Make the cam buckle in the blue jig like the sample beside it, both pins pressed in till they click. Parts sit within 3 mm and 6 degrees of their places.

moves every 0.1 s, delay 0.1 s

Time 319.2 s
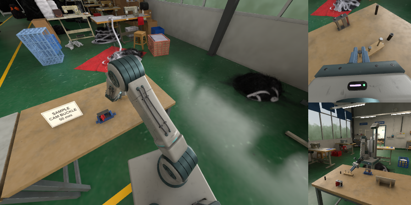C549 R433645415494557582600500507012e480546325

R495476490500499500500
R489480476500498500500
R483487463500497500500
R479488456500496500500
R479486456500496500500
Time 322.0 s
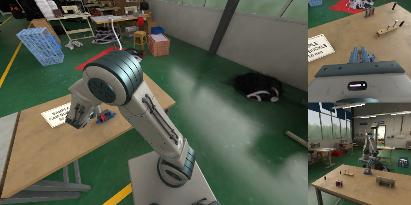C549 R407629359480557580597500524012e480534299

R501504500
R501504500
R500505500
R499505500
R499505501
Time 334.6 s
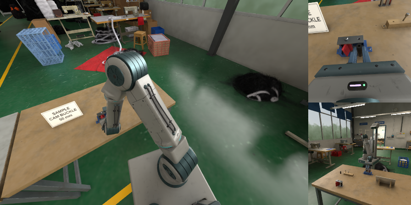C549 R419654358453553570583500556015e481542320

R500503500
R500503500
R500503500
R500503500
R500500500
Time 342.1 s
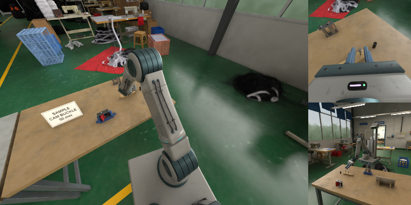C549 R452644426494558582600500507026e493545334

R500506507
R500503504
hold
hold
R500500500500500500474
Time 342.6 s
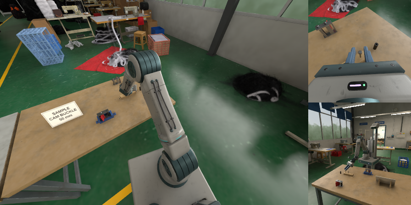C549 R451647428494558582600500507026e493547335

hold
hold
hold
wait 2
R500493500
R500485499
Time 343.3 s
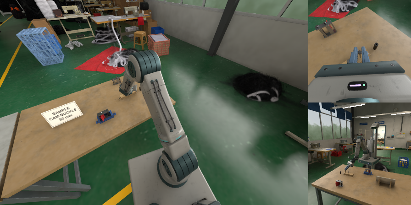C549 R451646428494558582600500507012e493546335

R499476497
R497471494
R491466485500499500500
R485465475500498500500
R479474465500497500500
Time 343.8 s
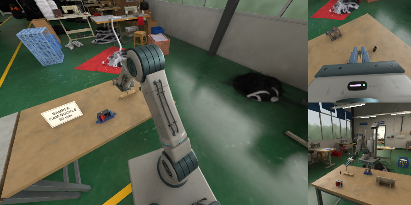C549 R448630421493557582600500509012e495537324

R476485459500496500500
R474492456500496500500
R473495455500497500500
R473497455500497500500
R473498455500496500500
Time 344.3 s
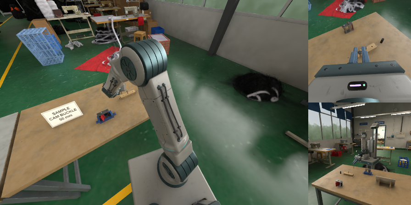C549 R434625398487557581599500516012e494532312

R474497455500496500500
R474498455500497499500
R473500456500496499500
R474504458500496500500
R480507466
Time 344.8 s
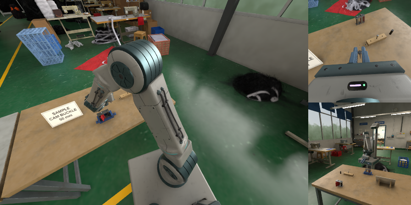C549 R419624374481557580597500523012e490530305

R486508475500498500500
R492505487
R497502495
hold
hold
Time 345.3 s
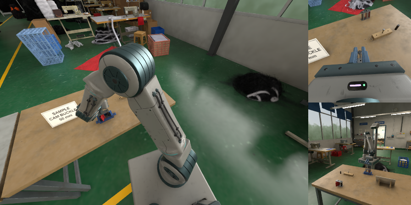C549 R415627367480557580597500525012e487531304

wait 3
R500500499
R500501498
R500503497
R499504496
R499503496
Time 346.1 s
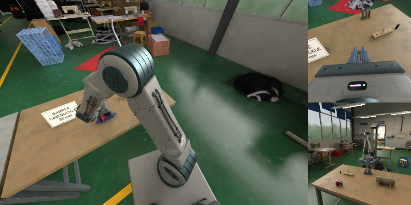C549 R415628365480557580597500525012e486532304

R500503497
R500503499
R500504500
R500504500
R501505500
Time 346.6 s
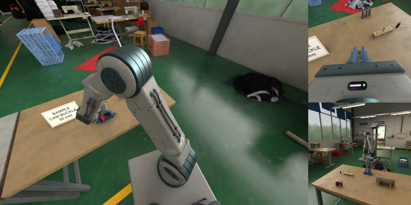C549 R415630365480557580597500525012e485533304

R501505500
R500505500
R500505501
R500505501
R500504501
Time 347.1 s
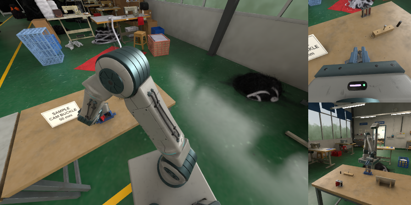C549 R415633365480557580597500525012e484534305

hold
hold
hold
R500505500
R500510500
R500515500
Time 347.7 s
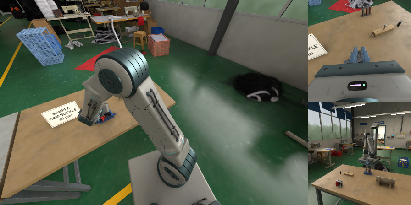C549 R415635365480557580597500524012e482535306

R500518500
R500521500
R500521500
R500520501
R500517501
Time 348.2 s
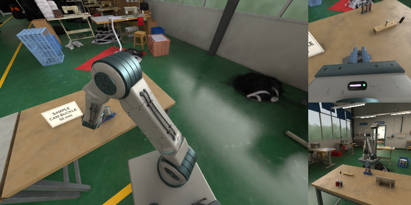C549 R414642365480556580597500524012e477539309

R500515501
R500512501
hold
hold
hold
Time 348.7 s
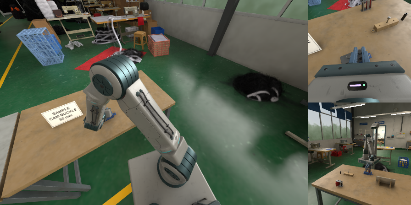C549 R414645365480556580597500524012e475540310

R500503501
R500501501498500499512
R500500501
hold
hold
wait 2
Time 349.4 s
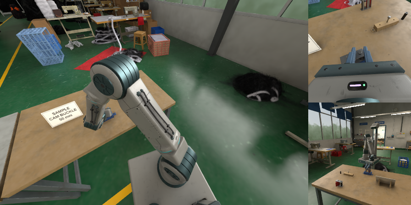C549 R415645365480558579597500524024e476540310

R500493499
R501486498500500500540
R503476490500500501540
R505470481500500500540
R507465474500500500540
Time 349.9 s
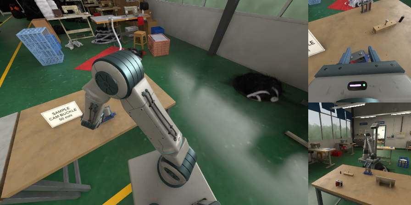C549 R416636361480557579597500525064e482534304

R507465473500500500540
R506472478500500500518
R504481485
R501491493
R500497497
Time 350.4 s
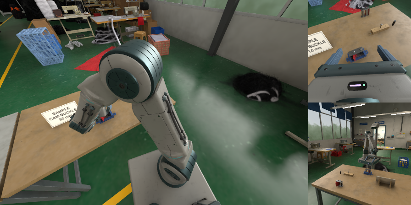C549 R418623351480557579597500525110e492527296

hold
hold
hold
hold
hold
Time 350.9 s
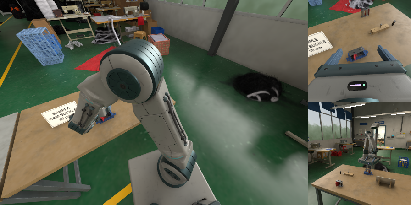C549 R418623350480557579597500525110e492527295

hold
hold
hold
hold
hold
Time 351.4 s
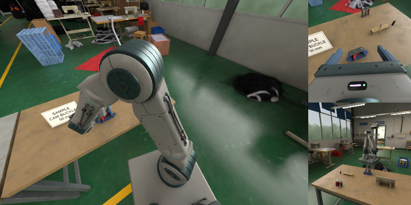C549 R418623351480557579597500525110e492527295

done
